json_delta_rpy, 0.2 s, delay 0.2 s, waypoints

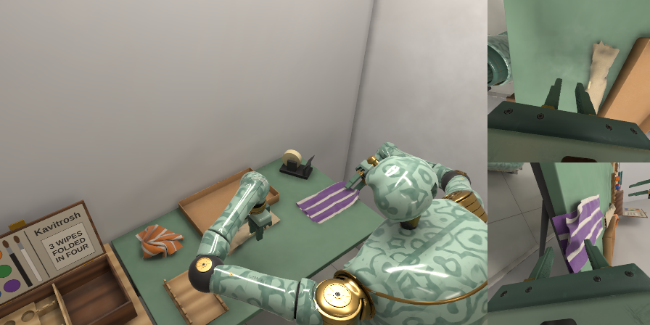R 540 -319 -4, 5 87 -49, 1 49 87, 58. L 508 174 111, 0 -1 -100, 100 -3 0, 27. Base. Camera -165 651 1087, 64 -42 -64, -58 -82 -4

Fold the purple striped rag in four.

{"right": {"position": {"x": 0.0, "y": 14.2, "z": 1.6}, "rotation": {"roll": -0.2, "pitch": 0.0, "yaw": 0.0}, "grip": 0.48}, "left": {"position": {"x": 0.7, "y": 0.1, "z": 0.0}}, "base": {"forward": 0.0, "left": -0.3, "turn_left": 0.0}}
